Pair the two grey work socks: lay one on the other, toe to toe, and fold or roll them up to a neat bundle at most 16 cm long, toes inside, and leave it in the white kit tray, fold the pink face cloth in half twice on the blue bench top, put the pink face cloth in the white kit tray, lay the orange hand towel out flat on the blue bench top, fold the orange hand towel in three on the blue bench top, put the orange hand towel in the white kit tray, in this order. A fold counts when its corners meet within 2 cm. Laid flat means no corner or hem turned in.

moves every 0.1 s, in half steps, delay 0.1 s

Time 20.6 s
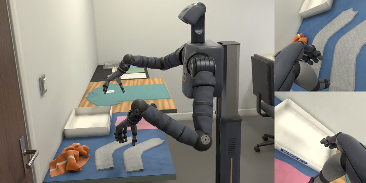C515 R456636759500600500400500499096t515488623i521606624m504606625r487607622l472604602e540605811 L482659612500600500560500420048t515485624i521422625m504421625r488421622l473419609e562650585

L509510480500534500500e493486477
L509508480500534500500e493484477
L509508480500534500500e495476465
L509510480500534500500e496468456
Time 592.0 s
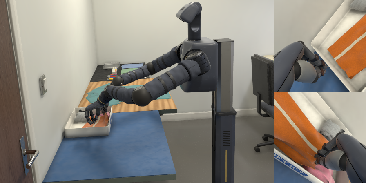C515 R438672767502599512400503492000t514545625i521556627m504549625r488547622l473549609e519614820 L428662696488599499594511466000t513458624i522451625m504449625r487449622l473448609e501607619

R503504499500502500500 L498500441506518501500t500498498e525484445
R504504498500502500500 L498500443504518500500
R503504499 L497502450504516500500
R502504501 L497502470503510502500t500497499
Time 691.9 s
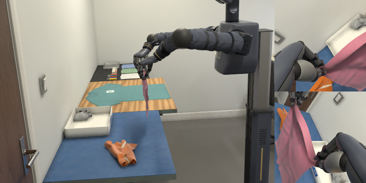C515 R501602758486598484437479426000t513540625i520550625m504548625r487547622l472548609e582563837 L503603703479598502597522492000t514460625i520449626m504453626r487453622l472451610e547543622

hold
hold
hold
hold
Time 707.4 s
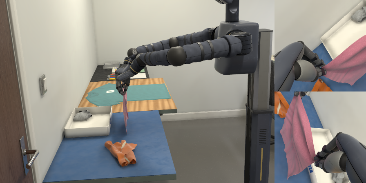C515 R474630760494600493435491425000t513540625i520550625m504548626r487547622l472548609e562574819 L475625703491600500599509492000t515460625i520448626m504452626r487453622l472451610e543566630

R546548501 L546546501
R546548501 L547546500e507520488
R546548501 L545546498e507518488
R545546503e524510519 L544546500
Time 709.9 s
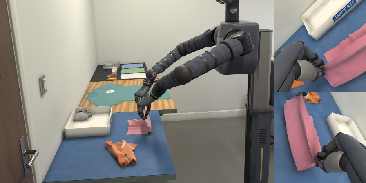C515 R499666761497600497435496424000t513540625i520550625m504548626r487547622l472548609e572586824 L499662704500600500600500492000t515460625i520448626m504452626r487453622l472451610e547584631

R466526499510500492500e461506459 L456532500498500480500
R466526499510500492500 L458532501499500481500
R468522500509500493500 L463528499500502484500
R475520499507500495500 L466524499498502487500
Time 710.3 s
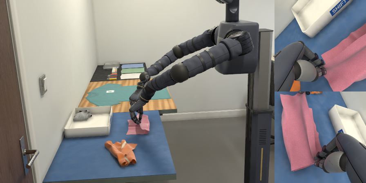C515 R492672761504600504435505424000t513541625i520550625m504548626r487547622l472548609e564588815 L490669704514599499599486492000t515460625i520448626m504452626r487453622l472451610e546586639

R477518500507502495500 L468522500497502489500
R476518502507502495500 L469522501500502488500
R477518500506502497500 L470524499500500488500
R478518499506502497500 L473522498499500490500
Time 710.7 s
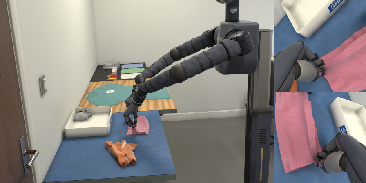C515 R486676761508599509435512425000t513541625i520550625m504549626r487547622l472548609e560591807 L484674704524597498597476490000t515460625i520448626m504452626r487453622l472451610e546589650

R486510501 L484512500499502495500
L496504500
hold
hold
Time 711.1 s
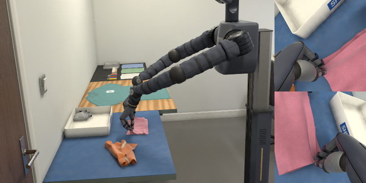C515 R484678761509599510434514426000t513541625i520550625m504549626r487547622l472548609e559592804 L481677704528596498596472490000t515460625i520448626m504452626r487453622l472451610e547590654

R493508500 L492508498499498497500
R484516500 L483518497
R484520500 L479522500498500496500
R486518501 L484520500498500496500
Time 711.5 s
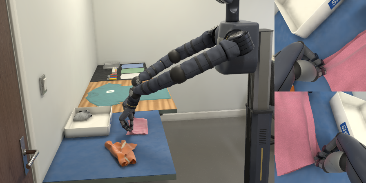C515 R482680761509599510434514426000t513541625i520550625m504549626r487547622l472548609e557594800 L479679704529596498595471491000t515460625i520448626m504452626r487453622l472451610e548592663

R492510502 L496512500
L498502499500500500500
L499500497
R500500500
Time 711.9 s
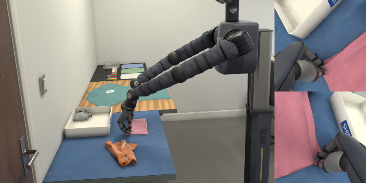C515 R481682761509599510434514426000t513541625i520550625m504549626r487547622l472548609e557595797 L477681704531595497595469491000t515460625i520448626m504452626r487453622l472451610e550593669

hold
Rt503515494i500493497m500499498r500504500l499504500 Lt502485494i500509496m500502497r500496500l499497500
Rt503499498i501509501m500511500r500510501l498515501 Lt501501498i501495500m500490499r499486501l498488501
Rt502483499i500520500m500519500r499520500l499522501 Lt500517500i500482500m500482500r498474502l499477500
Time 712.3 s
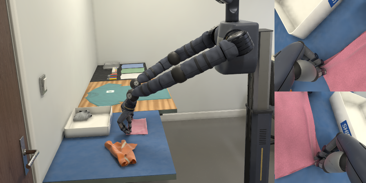C515 R480682761509599511434514426000t513541625i521550625m504550626r487548622l472550609e557595797 L477681704531595497595469491000t515459625i521447626m504450626r487451622l472449609e550593669

Rt502479500i500523500m500524501r500520500l501521500 Lt500521500i499485499m500480500r500482500
Rt501480500i500519498m500516500 Lt500519500i499482499m500487499r502491499l501488499
Rt500491500i500510499r501509499l502507499 Li500491499m500491499r502495498l502493499
Ri500503500m500501499r500505499 Lt500503500i500495500
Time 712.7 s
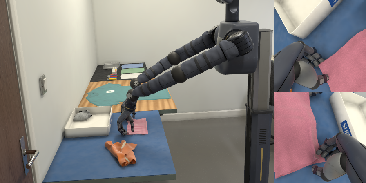C515 R480682761509599511434514426037t515521624i521572625m504573626r487569622l472573610e557595797 L477681704531595497595469491033t515479624i521429625m504431625r487431622l471428609e550593669

hold
Rr500502500
hold
hold
R487498502 L496498500501500503500
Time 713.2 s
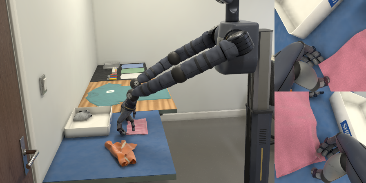C515 R480682761509599511434514426039t515520624i521573626m504573625r488574621l473575609e557595797 L477681704531595497595469491038t515480625i521426625m504427625r488427621l473425609e550593669

R475494506 L489494498501500505500
R473484507497500501500 L486486496499502509500
R479476508496500502500 L490476494501502510500
R487462511494500506500 L496464491502502513500
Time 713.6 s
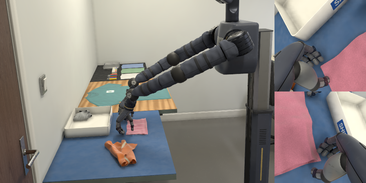C515 R476679762509599509434513426039t515520624i521574626m504573625r488574621l473575609e555594793 L475679704526596497596474490038t515480625i521426625m504427625r488427621l473425609e548592663

R493452512493502508500 L502454489503506515500e478464415
R501446514492506509500 L508448486504510516500
R510446515490508508500e522470569 L513446482504514516500
R518446517490510508500 L518444478504520516500
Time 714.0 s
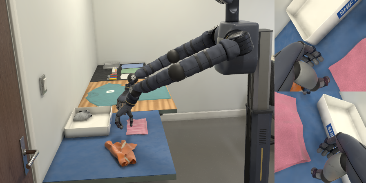C515 R474669765503600504431505427039t515520624i521574626m504573625r488574621l473575609e558589806 L475669701514599498598486484038t515480625i521426625m504427625r488427621l473425609e545584644

R520448517490512508500 L523446476504522516500
R520456514490510508500 L521456480505520515500
R516466509493506505500 L515468486505514512500
R507484504496504502500 L507484492501508505500
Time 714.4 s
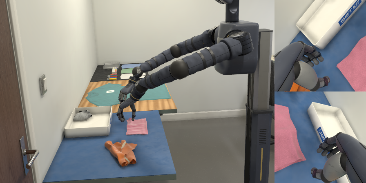C515 R478659768497600497426496433039t515520624i521574626m504573625r488574621l473575609e565584818 L479659696501600500595499470038t515480625i521426625m504427625r488427621l473425609e546578628

L501496498
R499502502
hold
hold
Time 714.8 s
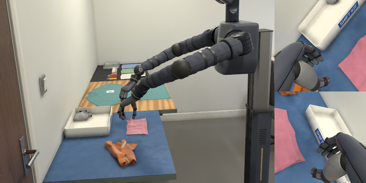C515 R479658768496600496425495434039t515520624i521574626m504573625r488574621l473575609e565584818 L479657696500600500595500468038t515480625i521426625m504427625r488427621l473425609e547578627

hold
R504502489500492500500t500492500i500508500m500509500r500509500l500509500 L505498491501502503500
R510506476500482500500t500488500i500512500m500512500r500512500l500512500 L510498483501506505500
R515510462501474498500 L514498471503510506500
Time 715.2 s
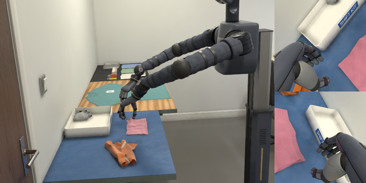C515 R479658767496600496428495431046t515517624i521577626m504577625r488578622l473580610e565585817 L480657695498600500594502466038t515480625i521426625m504427625r488427621l473425609e548578624

R517512455501468498500t500494500 L519498467505512507500e517492455
R519514448502466501500l500501500 L521498464506514510500
R519516448502466501500 L521496461506516510500
R519518448501464498500 L523496458506516510500
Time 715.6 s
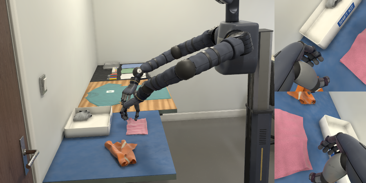C515 R483661757497600497447496415062t515508624i521585626m504585625r488586621l473588609e562589812 L484657688492600504590509457038t515480625i521426625m504427625r488427621l473425609e553577613

R518524446501464498500 L524498456506518513500
R516530442501464498500e477516447 L525500450510520515500
R515534439503464499500 L526500443513522514500
R515536439502466501500 L526502443511524513500
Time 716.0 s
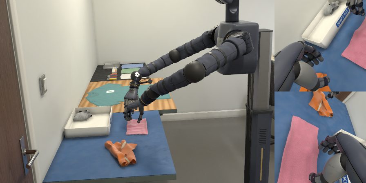C515 R487667745500600497472497404062t515508624i521585626m504585625r488586621l473588609e557593800 L489656678482598512581521446038t515480625i521426625m504427625r488427621l473425609e562578600

R514536444502468501500 L526502448511522513500
R512534456500474500500 L523500458509518512500
R507532469501482498500 L515500470507514509500
R503532483500490500500 L507500481504508505500
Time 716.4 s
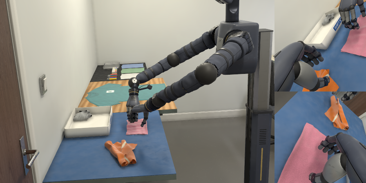C515 R490674734500600498493498400062t515508624i521585626m504585625r488586621l473588609e555597789 L493656668476595521571532437038t515480625i521426625m504427625r488427621l473425609e569578593

R501530494500496500500 L504502489503504502500
R501530498 L504502493502502501500
R500526500 L503500495
R500516500
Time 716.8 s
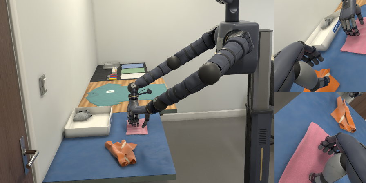C515 R490681732501600498497498400062t515508624i521585626m504585625r488586621l473588609e554600779 L494656665475594525567535435038t515480625i521426625m504427625r488427621l473425609e572577591

hold
hold
hold
hold
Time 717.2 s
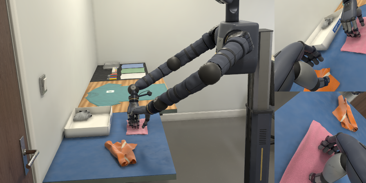C515 R490683732500600498497498400062t515508624i521585626m504585625r488586621l473588609e554600779 L495656665475594525567535435038t515480625i521426625m504427625r488427621l473425609e572577591

hold
R497498501 L500500500502502501500
hold
L500500500500500500500
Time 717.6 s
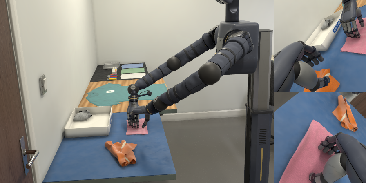C515 R490682732500600498497498400062t515508624i521585626m504585625r488586621l473588609e554600778 L494656665474593526566536434038t515480625i521426625m504427625r488427621l473425609e572577591

hold
hold
R502504501501498503500
R503506502501496503500
hold
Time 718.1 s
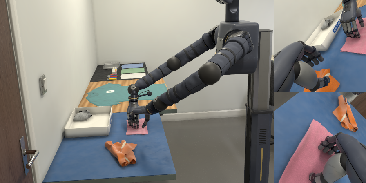C515 R490683732499600498499498400062t515508624i521585626m504585625r488586621l473588609e554601778 L494656665475593525566536434038t515480625i521426625m504427625r488427621l473425609e571577591

hold
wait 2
R500502500
hold
hold
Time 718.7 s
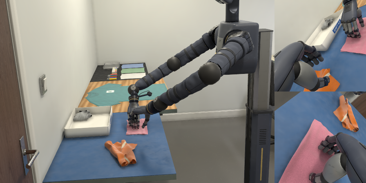C515 R490683732499600498499498400062t515508624i521585626m504585625r488586621l473588609e554601778 L494656665474593525566536434038t515480625i521426625m504427625r488427621l473425609e571577591

Rt500501500
R500504500
R502506501
R502506501
hold
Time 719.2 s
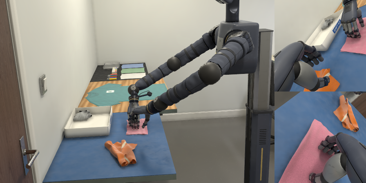C515 R490683732499600499499499400062t515508624i521585626m504585625r488586621l473588609e554601778 L495656665474593525566536434038t515480625i521426625m504427625r488427621l473425609e571577591

hold
Rt500509500i500492500m500492500r500491500l500493500
Rt500513500i500488500m500488500r500488500l500489500
R502508501m500488500r500488500l500490499
Rt500511500i500488500m500488500r500488500l500491499
Rt501510500i500494500m500495500r500495500l500490500
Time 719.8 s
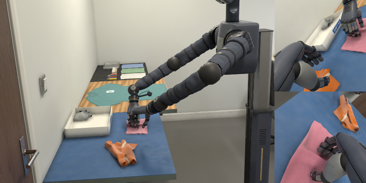C515 R490683732499600499499499400043t514516624i521575626m504573625r488574621l473576609e554601778 L495656665474593525566536434038t515480625i521426625m504427625r488427621l473425609e571577591

R502506501t501510500i500494500m500495500r500495500l500495500
Rt501501500m500499500r500494500l500493500
R502508501t501507498i500493498m500496499r500493500l500494500
R503508499t501514497i500489498m500494499r500493500l500493500
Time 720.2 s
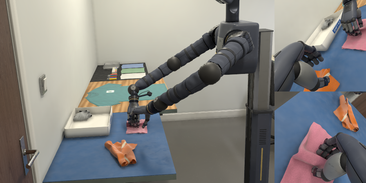C515 R490683732499600499499499400031t515523624i521568626m504568625r488566622l473568609e554601778 L495656665474593525566536434038t515480625i521426625m504427625r488427621l473425609e571577591

Rt502517496i500489497m500493498
Rm500495499
R500506500t501508498i500494499m500496500r500497500l500497500
Rt500502500i500497500r500497500l500497500
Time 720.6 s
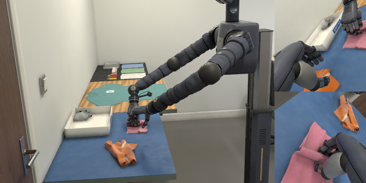C515 R490684732499600498499498400006t516538621i521558623m504561623r488560622l473562609e554601777 L494656665475593525566536434038t515480625i521426625m504427625r488427621l473425609e571577591

R502506501t500499501i500498501r500496500l500497500
Rt499497502m500499501r500496500l500497500
Rt499496502i500500501m500499501l500497500
R501508503t499495502r500497500l500497500
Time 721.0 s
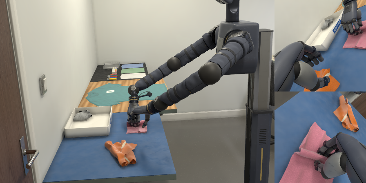C515 R490684732499600498499498400005t516537622i521556624m504558624r488556622l472558609e554601777 L495656665474593525566536434038t515480625i521426625m504427625r488427621l473425609e572577591

R501510503m500499501l500497500
Ri500501501r500498500
Rt499495502r500498500l500498500
R501510505
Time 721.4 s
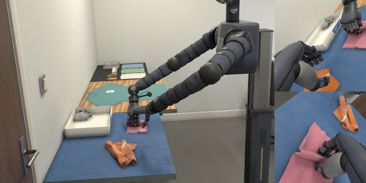C515 R490683731499600498499498400005t516536623i521555624m504557625r488553622l472555609e554601776 L495656665474593525566536434038t515480625i521426625m504427625r488427621l473425609e572577591

R501508505i500501501m500500501l500499500
Rm500499500r500498500l500499500
Rl500498500
Rt500497501
Ri500500501m500499500
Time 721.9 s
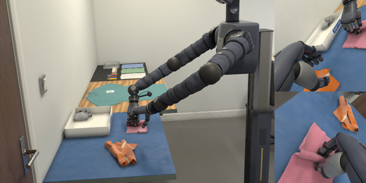C515 R490683732499600498499498400006t515535623i521555625m504556625r487551622l472553609e554601777 L495656665474593525566536434038t515480625i521426625m504427625r488427621l473425609e571577591

Rr500499500
Rm500499500
Rt500499500i500500499m500498500r500498500l500499500
Rt500502500i500498499m500498500
Rt500507498i500495498m500497499
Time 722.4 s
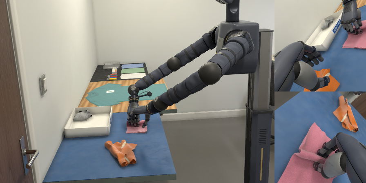C515 R490683732499600498499498400005t516535623i521554625m504555625r487550622l472552609e554601777 L495656665474593525566536434038t515480625i521426625m504427625r488427621l473425609e571577591

Rt501512496i500493497m500496498
Rt501515495i499492497m500495498
hold
hold
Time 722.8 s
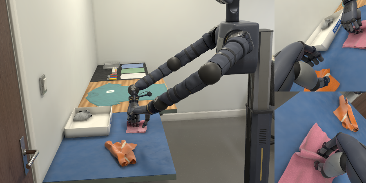C515 R490683732499600498499498400000t516538623i521553625m504553624r487549622l472551609e554601777 L495656665474593525566536434038t515480625i521426625m504427625r488427621l473425609e571577591

R502508501i500492497l500499500
Ri500491497r500499500
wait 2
Rm501496499l500499500
hold
Rt501514496
Rt501514495m500496498
R503508502i499491497m500495498r500499500
Rt501514495
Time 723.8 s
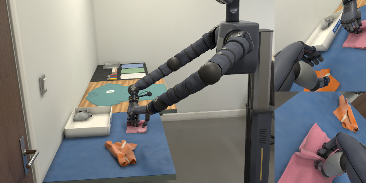C515 R490683732499600498499498400000t516538623i521553625m504553625r487548622l472549609e554601777 L495656665474593525566536434038t515480625i521426625m504427625r488427621l473425609e571577591

R502508501
Rt501515495i499490496
hold
hold
